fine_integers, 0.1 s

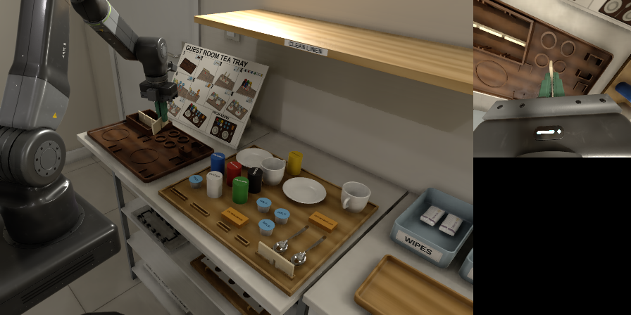R 528 152 966, 6 -1 -100, 35 -93 3, 4. Base. Camera -119 -700 1459, 66 54 -52, 65 -76 4
52824,15194,96630,30672,5641,903,398,0,0,0

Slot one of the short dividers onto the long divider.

54887,20445,96241,31022,3677,1094,0,7,-6,0
